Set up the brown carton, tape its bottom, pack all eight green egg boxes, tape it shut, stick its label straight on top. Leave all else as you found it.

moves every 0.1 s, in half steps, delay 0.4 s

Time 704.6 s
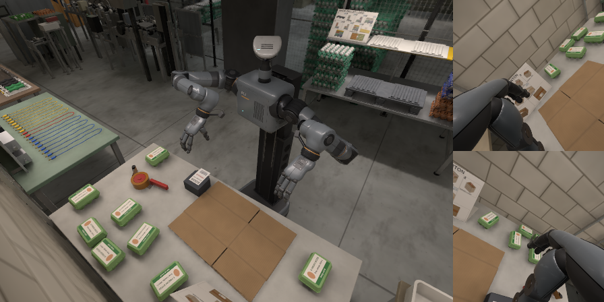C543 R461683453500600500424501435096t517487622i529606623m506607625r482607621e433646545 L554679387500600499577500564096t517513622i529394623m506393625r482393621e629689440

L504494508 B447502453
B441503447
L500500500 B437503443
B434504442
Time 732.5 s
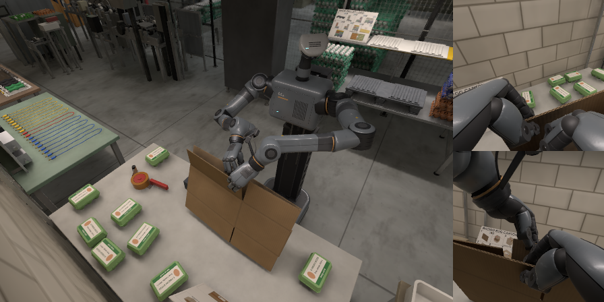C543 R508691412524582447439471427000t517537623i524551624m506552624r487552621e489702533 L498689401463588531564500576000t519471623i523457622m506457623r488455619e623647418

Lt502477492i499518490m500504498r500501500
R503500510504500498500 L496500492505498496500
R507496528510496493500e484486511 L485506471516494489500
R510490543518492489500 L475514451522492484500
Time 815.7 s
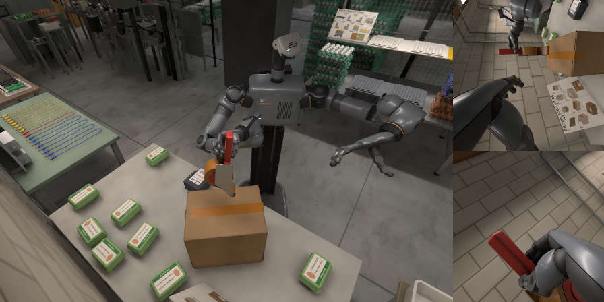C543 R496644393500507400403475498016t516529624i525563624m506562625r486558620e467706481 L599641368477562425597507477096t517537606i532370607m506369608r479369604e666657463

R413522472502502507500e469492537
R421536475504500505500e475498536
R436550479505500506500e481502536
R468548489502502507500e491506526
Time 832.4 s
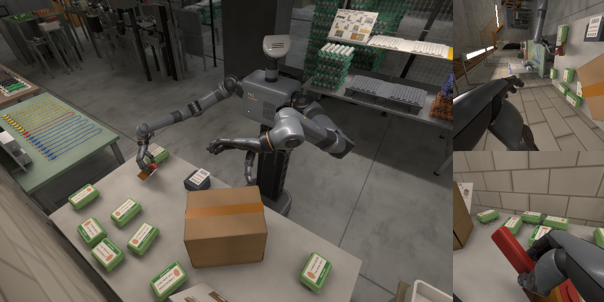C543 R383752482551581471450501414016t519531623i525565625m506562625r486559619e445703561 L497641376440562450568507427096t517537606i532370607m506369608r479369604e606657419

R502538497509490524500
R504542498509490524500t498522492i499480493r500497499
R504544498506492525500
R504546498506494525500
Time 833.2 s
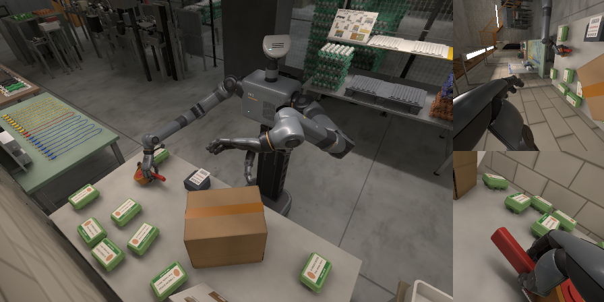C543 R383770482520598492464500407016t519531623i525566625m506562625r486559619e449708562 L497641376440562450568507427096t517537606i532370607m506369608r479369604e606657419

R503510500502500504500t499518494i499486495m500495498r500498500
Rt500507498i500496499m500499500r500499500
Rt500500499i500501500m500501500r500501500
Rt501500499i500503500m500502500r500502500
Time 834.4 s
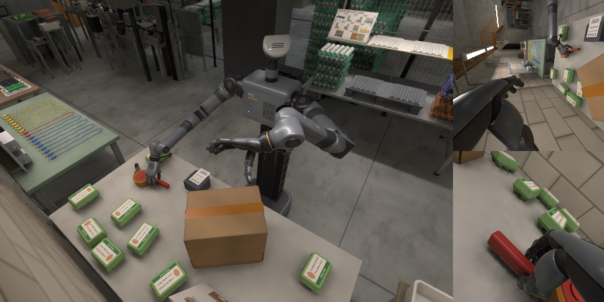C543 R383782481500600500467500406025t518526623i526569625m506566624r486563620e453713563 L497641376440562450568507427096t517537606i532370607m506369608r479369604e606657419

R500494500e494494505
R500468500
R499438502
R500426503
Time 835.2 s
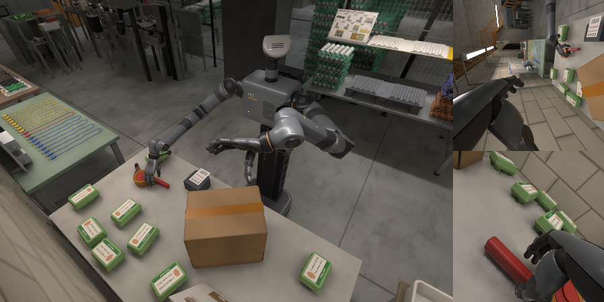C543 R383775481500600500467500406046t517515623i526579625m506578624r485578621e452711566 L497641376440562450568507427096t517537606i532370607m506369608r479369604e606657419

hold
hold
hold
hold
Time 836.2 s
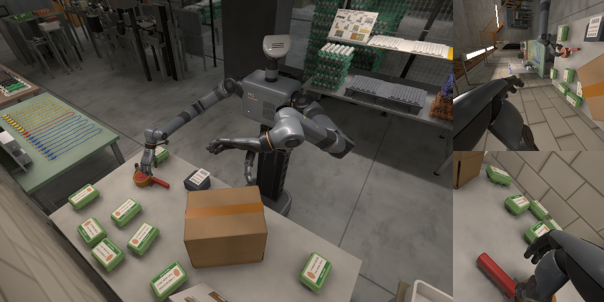C543 R383757482500600500467500406046t517515623i526579625m506578624r485578621e449707571 L497641376440562450568507427096t517537606i532370607m506369608r479369604e606657419

R500476500
R500452500
R500440500
R502446501
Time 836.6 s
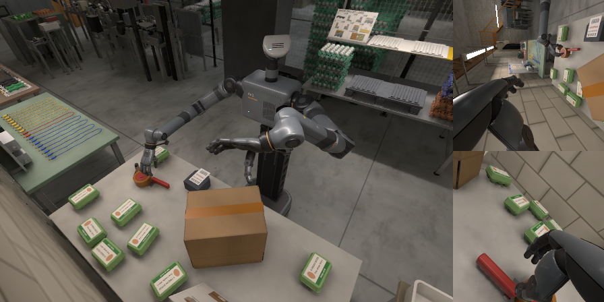C543 R383757481500600500467500406046t517515623i526579625m506578624r485578621e449707571 L497641376440562450568507427096t517537606i532370607m506369608r479369604e606657419

R500466500
R500488500
hold
hold
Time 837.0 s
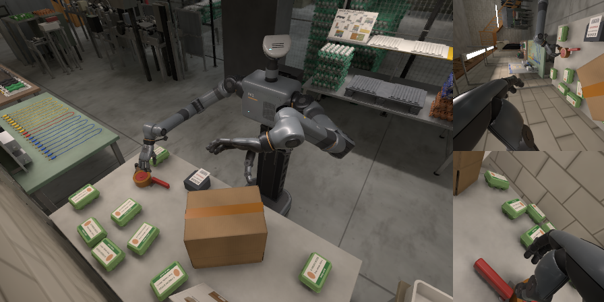C543 R383747481500600500467499406046t517515623i526579625m506578624r485578621e448705572 L497641376440562450568507427096t517537606i532370607m506369608r479369604e606657419

B500500499
B496500491
B490500475
R501500506 L499498504 B483501456
R500498510 L499494512 B478501442
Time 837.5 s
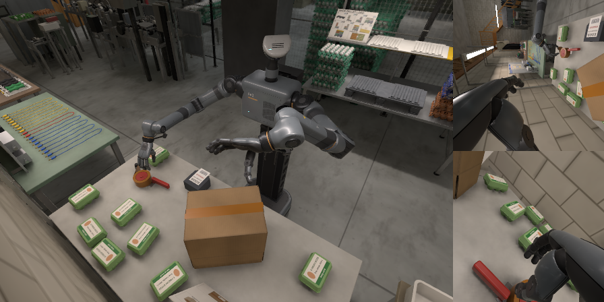C543 R383744481500600500467500406046t517515623i526579625m506578624r485578621e447703572 L497641376440562450568507427096t517537606i532370607m506369608r479369604e606657419

R499498512 L498494513 B475502435
L500496507 B474502434
B475502438
B478501448
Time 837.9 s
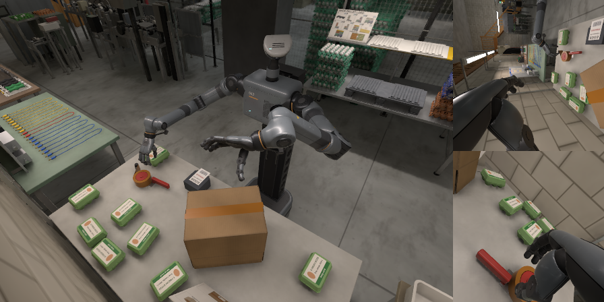C543 R382745501500600500459500409046t517515623i526579625m506578624r485578621e455703590 L486642386435562456561508421096t517537606i532370607m506369608r479369604e596657419

B483501460
R501500496 B490500476
R499502494 L499502494 B497500490
R496502492 L499504492 B506500495
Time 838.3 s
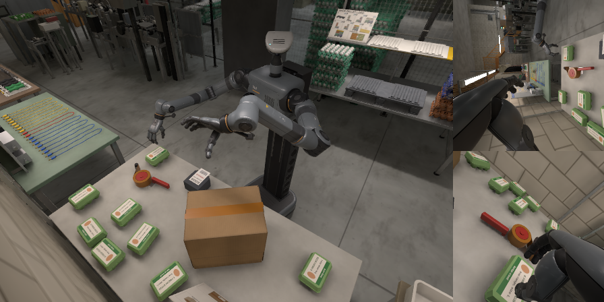C543 R384745542500600499443500418046t517515623i526579625m506578624r485578621e470703612 L466641411429562467546507412096t517537606i532370607m506369608r479369604e582657422

B516500489
B526500480
R494506501 L490504500 B536499471
B544498464
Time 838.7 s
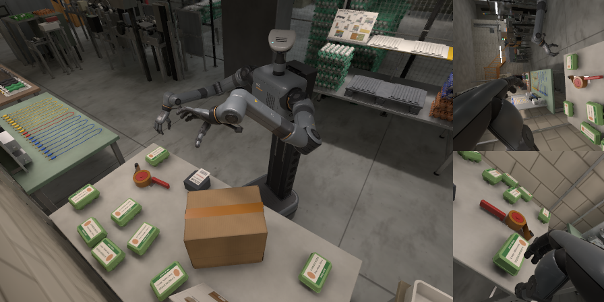C543 R389744560500600499437499423046t517515623i526579625m506578624r485578621e480703623 L460641423426562473539507408096t517537606i532370607m506369608r479369604e576657424

R495506504 B551498460
L493502502 B556498459
B561498457
B563497454
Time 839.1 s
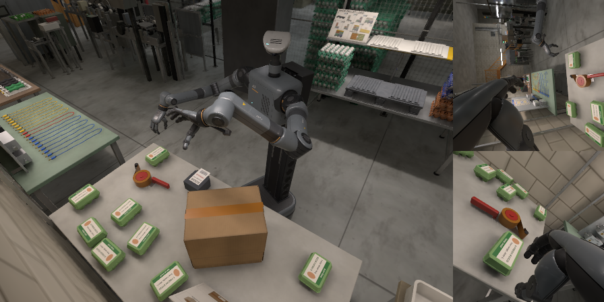C543 R380744563499600500433499426046t517515623i526579625m506578624r485578621e474703622 L446641422425562477535507406096t517537606i532370607m506369608r479369604e561657419

B564497453
R499502504 B564497454
B562497456
R502498501 B558497458
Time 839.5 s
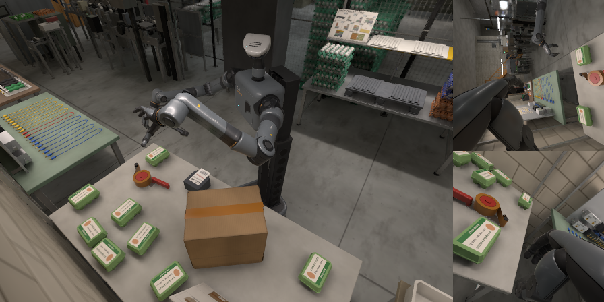C543 R361744576500600500424500435046t517515623i526579625m506578624r485578621e462703623 L408641428423562487522507403096t517537606i532370607m506369608r479369604e523657411

L503498500 B552498463
B545498470
B538499475
B529499480
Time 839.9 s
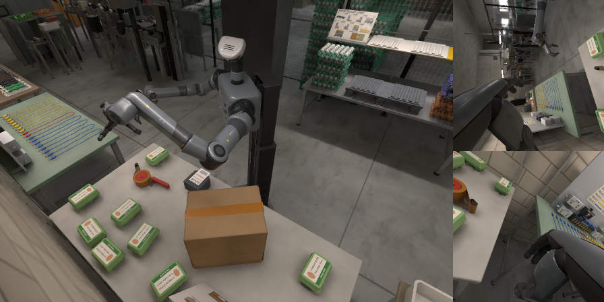C543 R342745594500600500416500446046t517515623i526579625m506578624r485578621e449703626 L366641441422562498508507401096t517537606i532370607m506369608r479369604e478657407

B519499487
R504496498 L510496497 B509499493
B503500501
L510496497 B500500508
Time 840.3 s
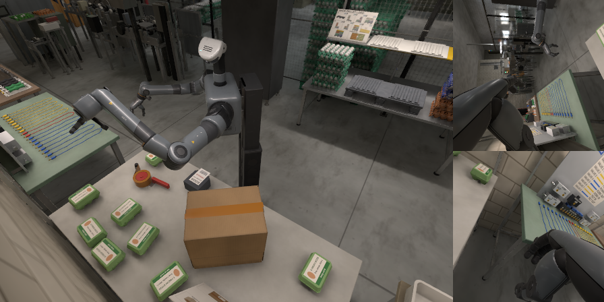C543 R329745608500600500411500455046t517515623i526579625m506578624r485578621e439703629 L338642453422562506498507400096t517537606i532370607m506369608r479369604e446657408

B499500515
B499500522
R497502498 L497502498 B500500528
R498500496 L500500497 B500500534
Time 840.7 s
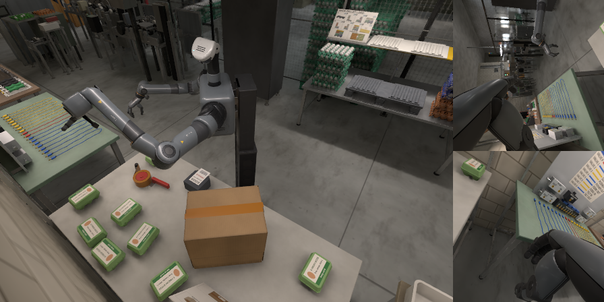C543 R326745611500600500410500457046t517515623i526579625m506578624r485578621e436703629 L331641456422562508496507400096t517537606i532370607m506369608r479369604e438657408

B500500541
L505498496 B500500547
R501498498 B500500553
B500499557
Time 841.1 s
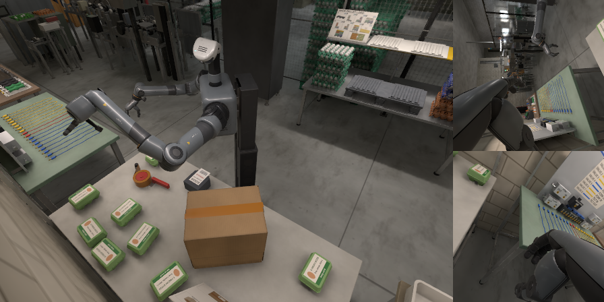C543 R321745601500600500412500452046t517515623i526579625m506578624r485578621e430703626 L336641446422562503502507400096t517537606i532370607m506369608r479369604e445657405

B500499562
R501500498500498500500 B500499567
B500499572
R501498498 B500499575
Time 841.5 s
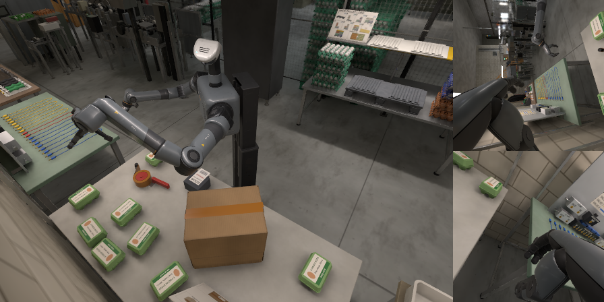C543 R313744576500600500420500440046t517515623i526579625m506578624r485578621e416703616 L349641425422562492516507401096t517537606i532370607m506369608r479369604e463657399

L504500498 B500499578
B501499581
B501499583
B500499584
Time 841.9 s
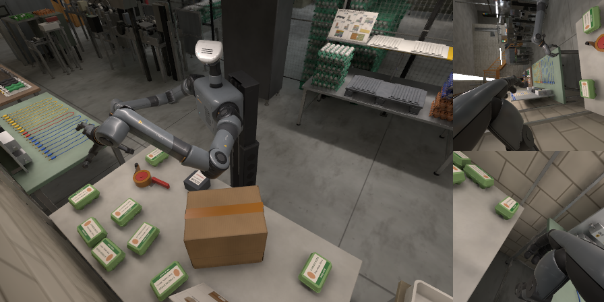C543 R306745539500600500434500425046t517515623i526579625m506578624r485578621e400703599 L372641398425562477535507407096t517537606i532370607m506369608r479369604e488657396

B500499585
B501499585
L502498501 B501499586
R500500500 B500499586
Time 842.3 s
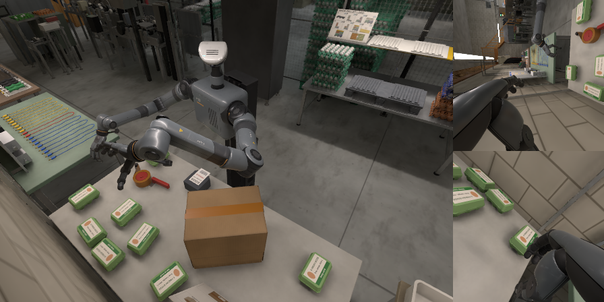C543 R309744493500600500454500411046t517515623i526579625m506578624r485578621e385703574 L406641372433562460556507418096t517537606i532370607m506369608r479369604e520657398

B500499584
B501499581
B501499578
B501499576
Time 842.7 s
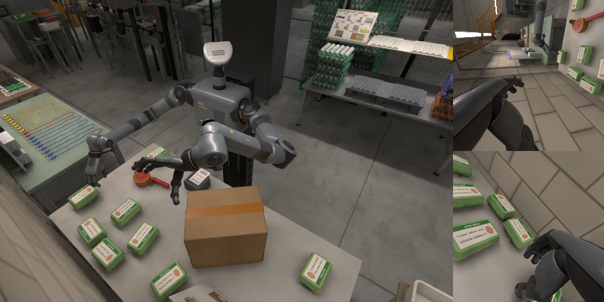C543 R323744447500600500478500402046t517515623i526579625m506578624r485578621e377703545 L448641355445562444575507434096t517537606i532370607m506369608r479369604e552657409

B501499572
B501499569
B500499564
L499498502 B500499559
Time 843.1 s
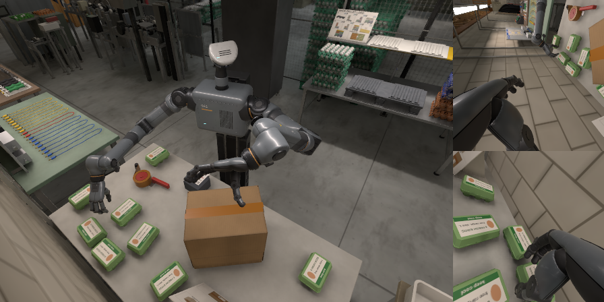C543 R348744408500600500503500400046t517515623i526579625m506578624r485578621e376703515 L492641349461562432589507455096t517537606i532370607m506369608r479369604e578657427

B501499553
R498500503 B501499548
B501499543
R497500500 L497500500 B501499536
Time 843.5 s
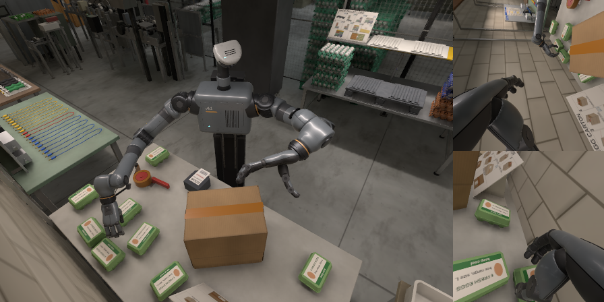C543 R376744380500600500523500403046t517515623i526579625m506578624r485578621e381703491 L529641353476562425596507475096t517537606i532370607m506369608r479369604e597657447

L497500500 B501499530
B500499523
B500499516
R496500502500502500500 L497498500 B501499509
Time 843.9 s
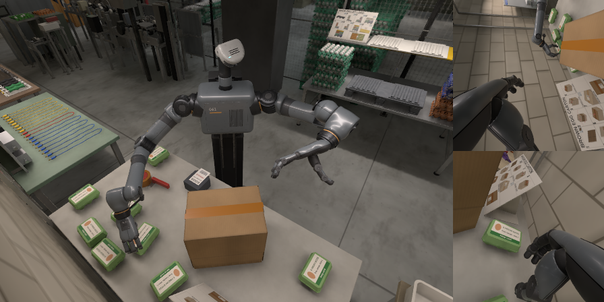C543 R399744364500600500538500407046t517515623i526579625m506578624r485578621e387703475 L554641360487562423599507489096t517537606i532370607m506369608r479369604e608657463

hold
hold
hold
hold
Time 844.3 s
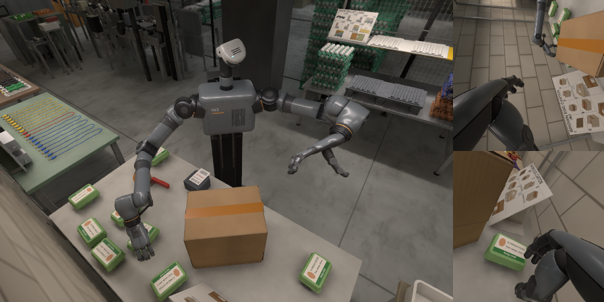C543 R411744358500600500544500410046t517515623i526579625m506578624r485578621e391703467 L566641365493562422600507497096t517537606i532370607m506369608r479369604e612657471

B500500500
Lt500499501i500501502
Lt500494505i499507507m500505504r500502502
Lt499486511i498515513m500511510r501507506
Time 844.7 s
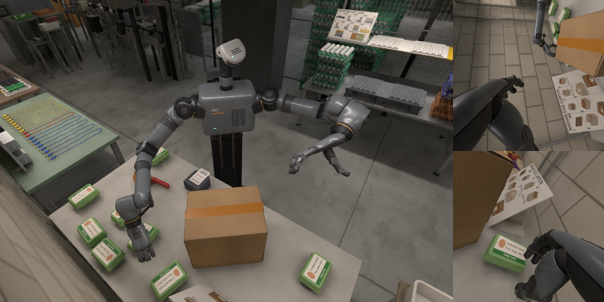C543 R411745357500600500544500410046t517515623i526579625m506578624r485578621e392703466 L567641365493562422600507497096t517537606i532370607m506369608r479369604e613657472

Lt499481512i498519513m500520514r502517513
Lt500482510i498514508m500515511r502520514
Li499511505m500510506
Lm500507504r501508505
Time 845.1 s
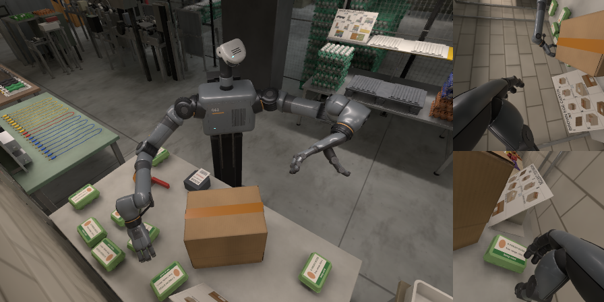C543 R412744357500600500544500410046t517515623i526579625m506578624r485578621e392703466 L567641365493562422600507497096t517535608i532372609m506370608r480369604e613657472

Lr500504502
hold
Lm500501500
hold
